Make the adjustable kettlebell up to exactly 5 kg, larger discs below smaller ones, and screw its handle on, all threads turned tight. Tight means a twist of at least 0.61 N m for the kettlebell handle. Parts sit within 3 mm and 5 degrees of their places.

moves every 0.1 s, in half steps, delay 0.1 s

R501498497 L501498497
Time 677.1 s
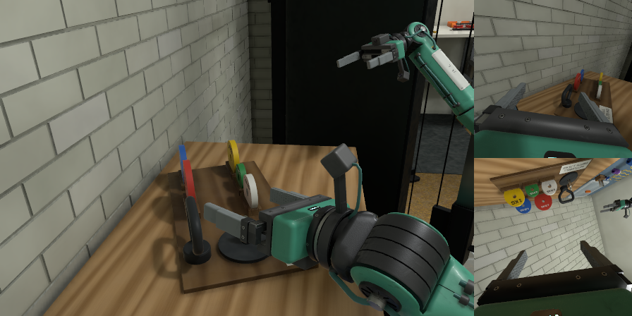C525 R576559515413520456542486410110e676610494 L499571363432511572573521565110e606621301

B501503506
B503510521
B505517539
B506522549
L499502492 B506521545
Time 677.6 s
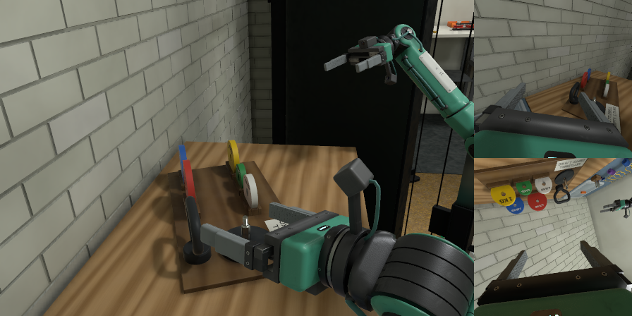C525 R560559502417521448550486415110e661610490 L497571343425511565566521572110e611621291

B505515532
hold
hold
hold
hold
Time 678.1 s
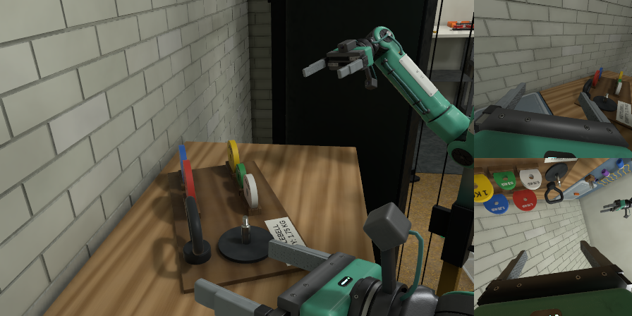C525 R551559494420520443555486418110e653610487 L498570331422511561562521575110e613621286

hold
hold
hold
hold
hold
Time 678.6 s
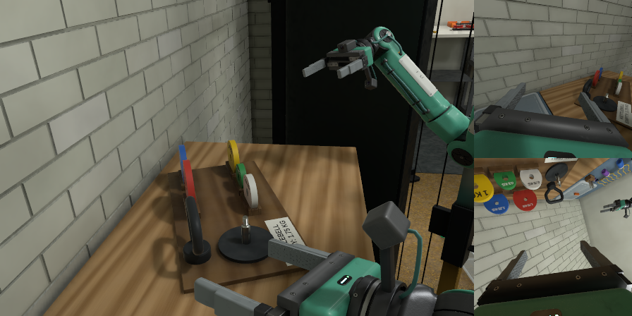C525 R551559493420521443555486418110e653610487 L497571331422511561562521575110e613621286

hold
R493502494504498499500
R485506489509494496500
R470514484519490495500
R458522480527486492500
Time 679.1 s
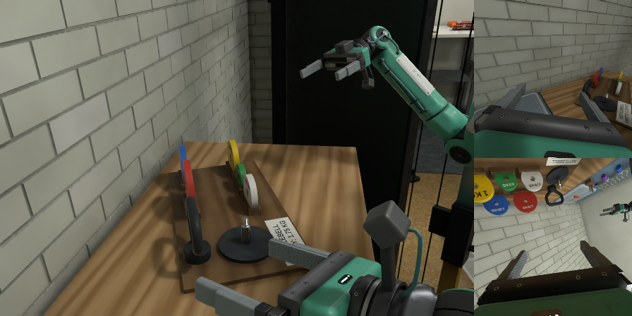C525 R548560492422525442557489419110e652609489 L498571331422511561562521575110e613621286

R450526476531484490500
R450526474532482490460
R447526473534482489460
R448526475534482489460
R448526475532482490463e440460540
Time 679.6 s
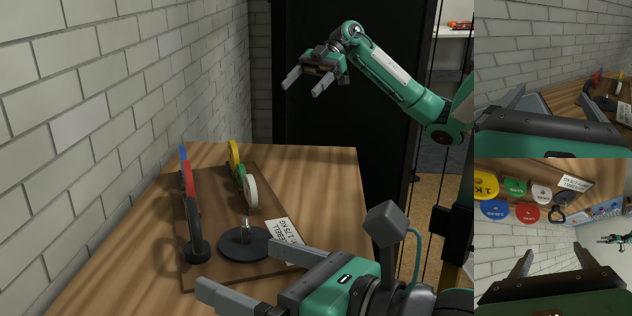C525 R534567486435549441569505428072e643599502 L497571331422511561562521575110e613621286

R448526475532482490500e435462531
R448524475532482490500e432460528
R448524477532482490500e427462521
R448524477534482489500
R447524478534482489500
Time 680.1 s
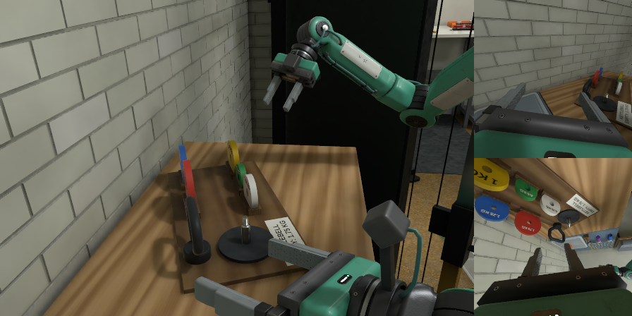C525 R520575480451571449582517445046e626589511 L497571331422511561562521576110e613621286

R447524478532484490500
R448524477533482492500
R449522479533482492500
R447522479532482490500
R447522479532482490500e418476469
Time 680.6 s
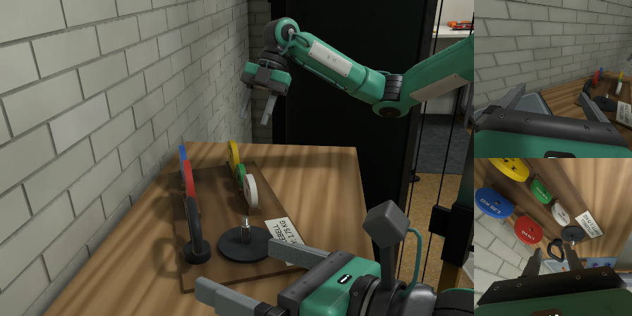C525 R505582475466588467591522465046e605580510 L497570331422511561562521576110e613621286

R447522479532484490500e423478465
R447522479532484490500
R446520482533482492500
R446520482533482492500
R446522482532482490500
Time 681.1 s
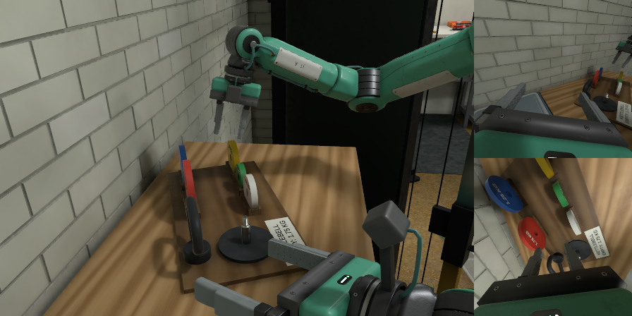C525 R490589470479597490597519488046e584573502 L497571331422511561562521576110e614621286

R448522481532482490500
R448522481533482492500
R446522482533482492500e438454455
R447522484532482490500
R449520485532482490500
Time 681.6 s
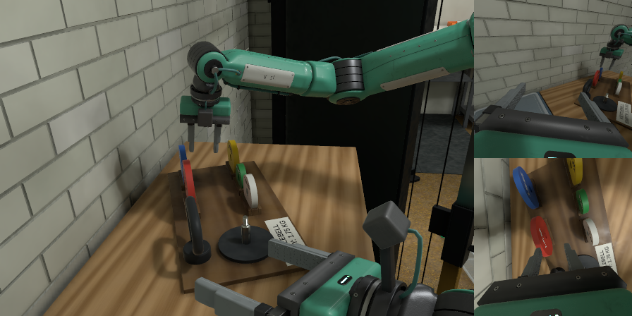C525 R474596466490597520599508511046e564561488 L497571331422511561562521576110e614621286

R455520483529484491500e448458443
R465514488522488496500e460462457
R478508493515492499500
R492504497506496500500
hold
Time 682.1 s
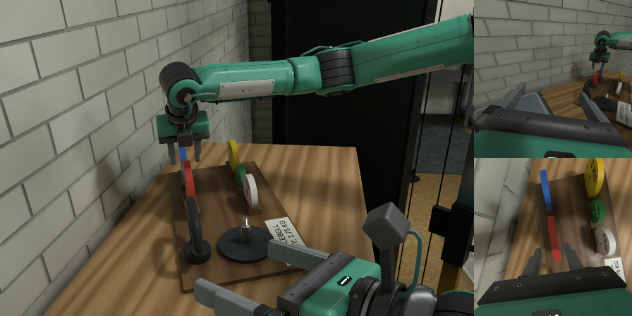C525 R465600463492593536598500521046e556554479 L497571331422511561562521576110e614621286

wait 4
R504496500
hold
hold
hold
R503508501
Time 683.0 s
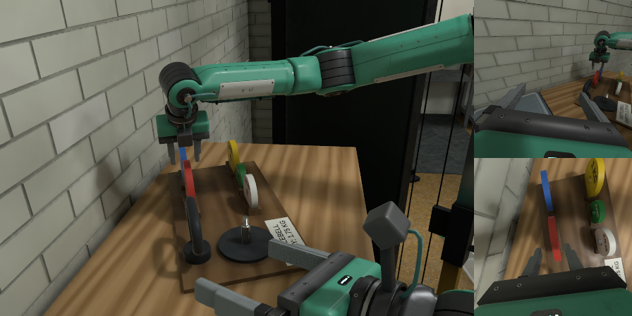C525 R466600463492593536598500521046e556554479 L497571331422511561562521575110e614621286

R502520506
R504536511499500498500
R504548516
R502556516
R502554516498500501500
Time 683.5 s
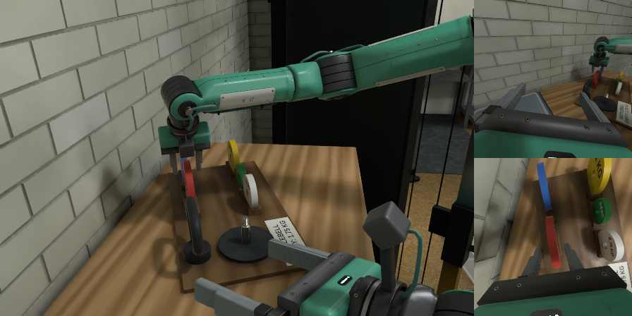C525 R466609465493593536598499521046e557557478 L497571331422511561562521575110e614621286

R505542513
R504526509
R501510504500500500500
hold
hold
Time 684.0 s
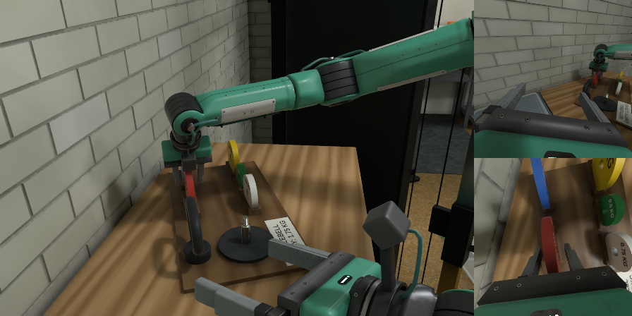C525 R466617468493593535598500521046e558560478 L497571331422511561562521575110e614621286

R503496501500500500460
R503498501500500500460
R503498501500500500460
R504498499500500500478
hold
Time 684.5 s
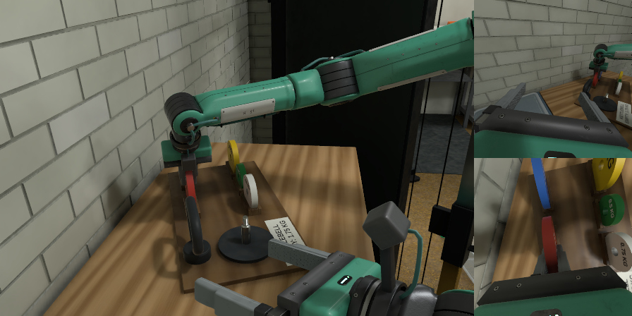C525 R466617468493593535598500521016e558560478 L497571331422511561562521575110e614621286

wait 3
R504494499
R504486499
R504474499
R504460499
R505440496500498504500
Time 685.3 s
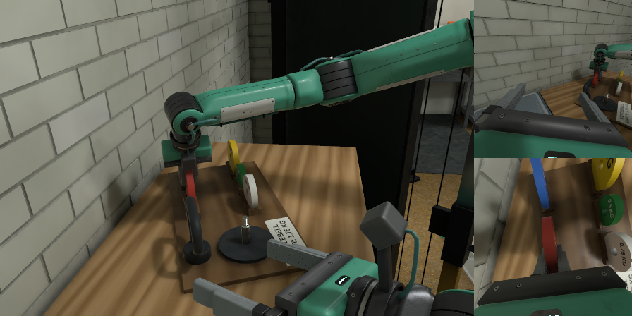C525 R466616468493594534598499521016e558560479 L497571331422512561562521575110e614621286

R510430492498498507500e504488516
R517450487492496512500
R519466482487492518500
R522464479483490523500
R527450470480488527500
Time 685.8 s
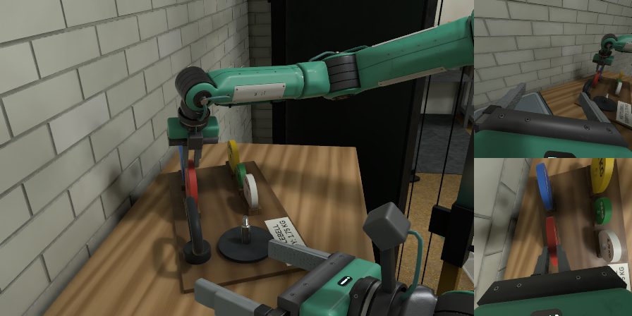C525 R469604465481594528596512525014e562559486 L497571331422511561562521575110e614621286

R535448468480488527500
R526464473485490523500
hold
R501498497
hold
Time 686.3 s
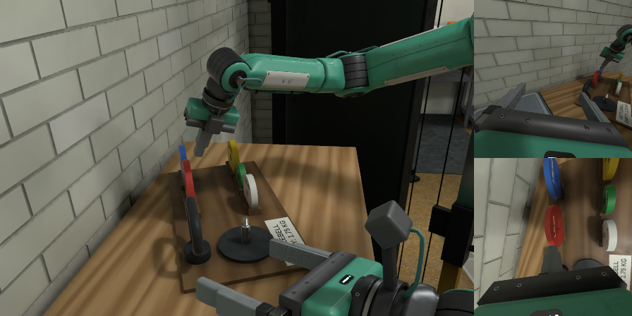C525 R474594459463592515590532529000e572562498 L498570331422511561562521575110e614621286

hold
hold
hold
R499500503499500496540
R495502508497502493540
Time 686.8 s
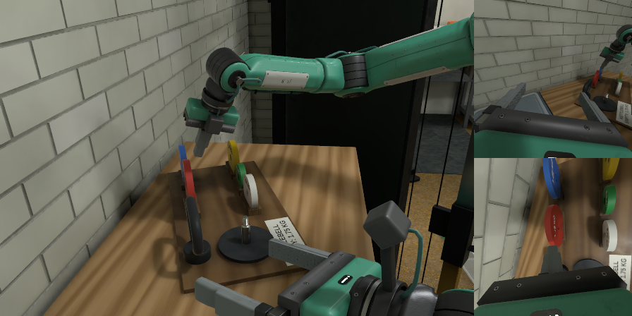C525 R473595459463592515590531529000e572561498 L498571331422511561562521575110e614621286

R489504515497504486536
R483506522496504478500
R477506524494504472500
R476508526491506471500
R480510525492506473500
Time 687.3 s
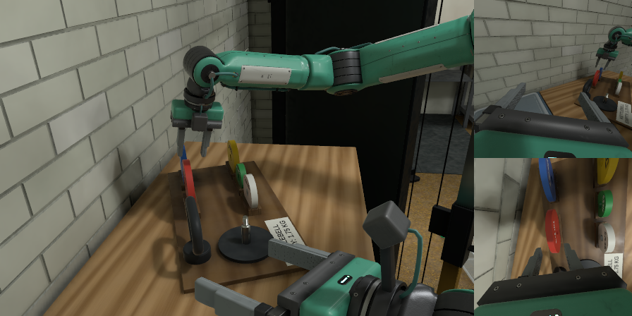C525 R469597464481598511596515525045e566558492 L497571331422511561562521576110e614621286

R484512521493504475500
R490510514495504482500
R497506508498502490500
R501502504500500496500
hold
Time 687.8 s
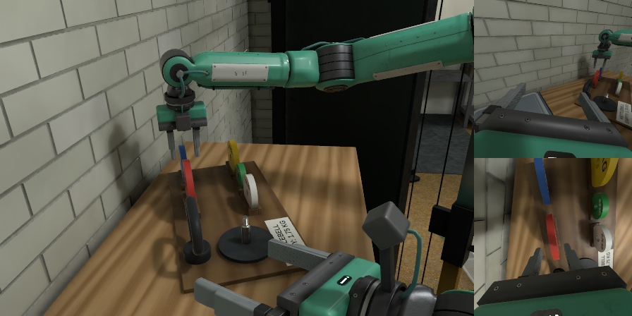C525 R465600468499600506598500521045e557552482 L497571331422511561562521575110e614621286

hold
hold
R502508499
R503520501
R503538501
R501550502
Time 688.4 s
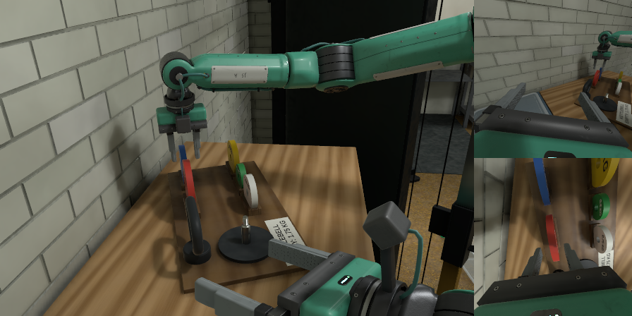C525 R465602469499600507598500521045e557553482 L497571331422511561562521575110e614621286

R503556501
R503554501
R503540501
R503526503
R503512501
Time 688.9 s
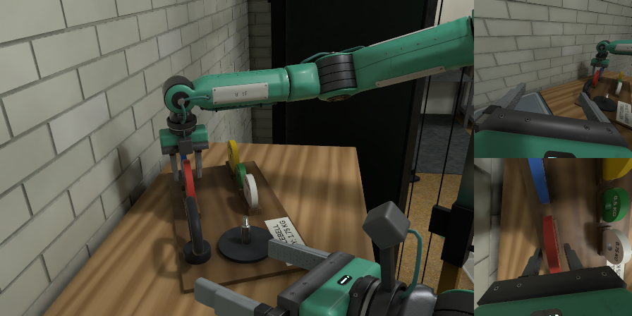C525 R465615469499600507598500521045e558558480 L497571331422511561562521575110e614621286

hold
hold
R503496501500502500460
R503496501500502500460
R502498499500500500460
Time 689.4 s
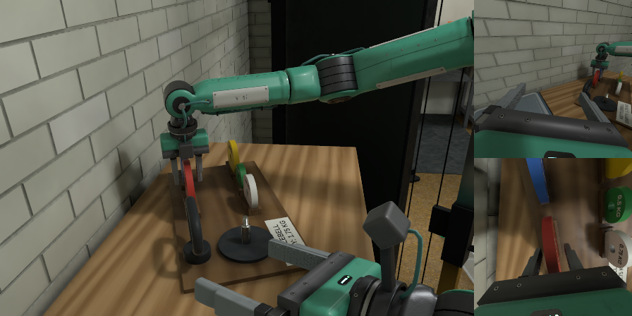C525 R465617469499600507598500521045e558558479 L497571331422511561562521575110e614621286

R502498499500500500475
hold
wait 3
R502494499
R502490499
R502486499
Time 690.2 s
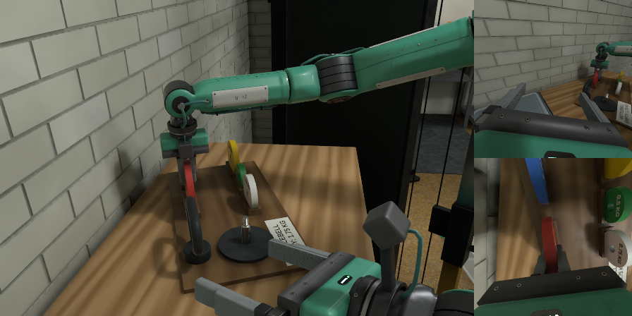C525 R465617469499600507598499521016e558558479 L497571331422511561562521575110e614621286

R502480499
R502476499
R502472499
R504472499
hold
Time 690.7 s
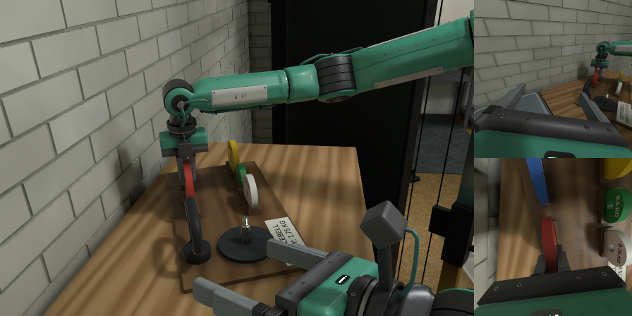C525 R465616470500600507598499521016e558558480 L497571331422511561562521575110e614621286

R503472497
hold
hold
hold
hold
hold
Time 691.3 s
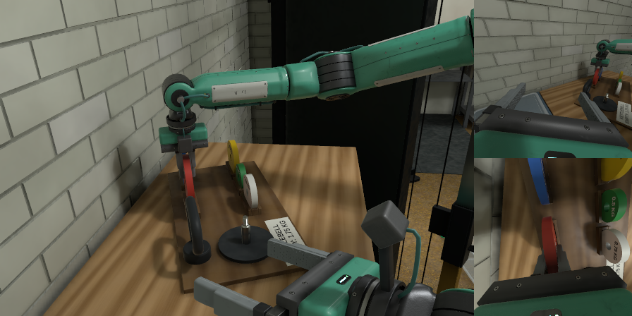C525 R465614469499600507598499521016e558557480 L497571331422511561562521575110e614621286

R506486498
R506484498
L504498499
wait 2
R503482497
R505474496
R505464496499500503500
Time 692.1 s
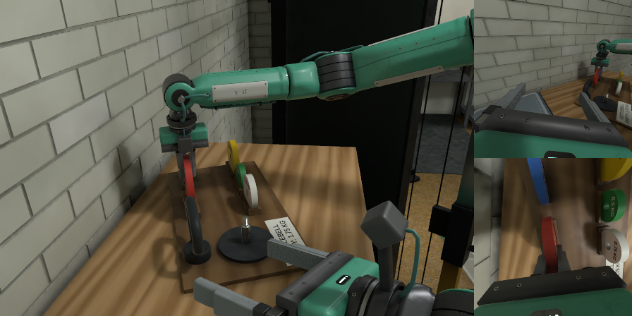C525 R465613469499600507598499521016e558557481 L497571331422511561562521575110e614621286

R507456497500498504500e501500504
R512452491497498510500e510506515
R517454483493496515500e520510531
R522452479491496521500e532512544
R525450476490494523500e537512546
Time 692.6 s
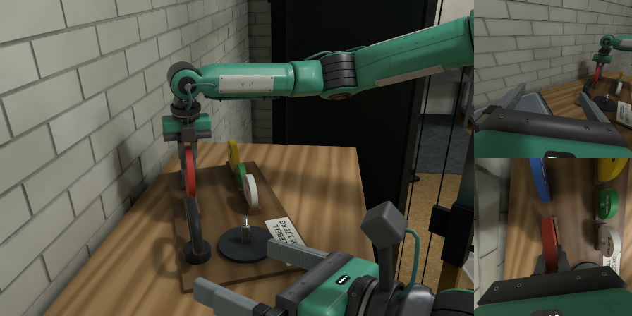C525 R467605467491600503597508523016e564559489 L497571331422511561562521575110e614621286

R527444470487492527500
R530440467485492529500
R535440463484492532500
R537444462483492534500
R539450462483492534500
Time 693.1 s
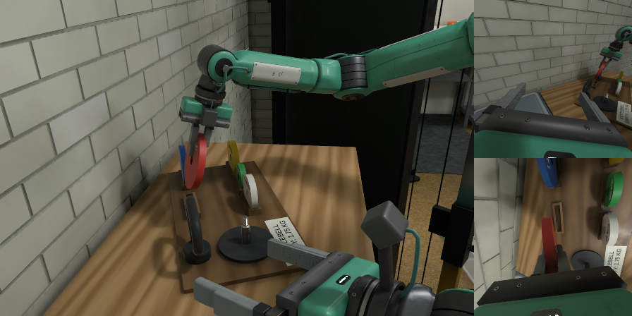C525 R473595460469595491591532526016e574563499 L497571331422511561562521575110e614621286

R541458461483492534500
R541466456484492536500
R545474455484492536500
R549484454483492534500
R549494455483492534500
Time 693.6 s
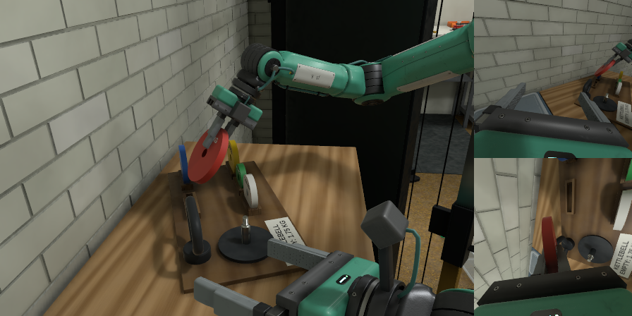C525 R483587449442578476574562525016e591571508 L497571331422511561562521575110e614621286

R546504457483492534500
R543512460483492534500
R538518464483492534500
R533524468484492536500
R530530472482492537500
